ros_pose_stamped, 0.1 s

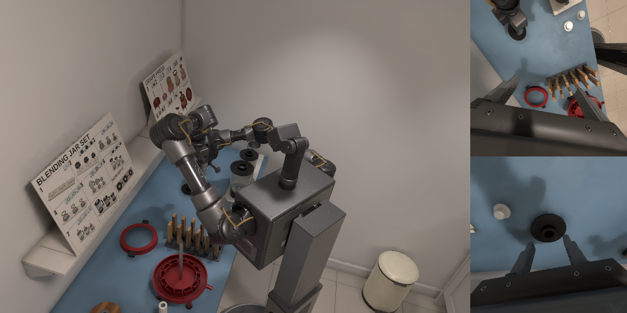R 647 -39 74, 22 26 -94, -75 66 0, 56. L 477 82 341, 0 0 -100, -100 5 0, 110. Base. Camera -523 870 1364, 56 -57 -60, -65 -75 10
right_pose: {position: {x: 0.6468, y: -0.0395, z: 0.0742}, orientation: {x: -0.408, y: 0.896, z: 0.073, w: 0.158}}
right_gripper: {position: 0.0557}
left_pose: {position: {x: 0.4774, y: 0.0820, z: 0.3413}, orientation: {x: 0.689, y: -0.724, z: 0.002, w: 0.000}}
left_gripper: {position: 0.1100}
base: {forward: 0.0000, left: 0.0000, turn_left: 0.000}

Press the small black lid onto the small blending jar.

right_pose: {position: {x: 0.6478, y: -0.0377, z: 0.0689}, orientation: {x: -0.407, y: 0.897, z: 0.073, w: 0.158}}
left_pose: {position: {x: 0.4777, y: 0.0821, z: 0.3412}, orientation: {x: 0.689, y: -0.724, z: 0.003, w: 0.000}}
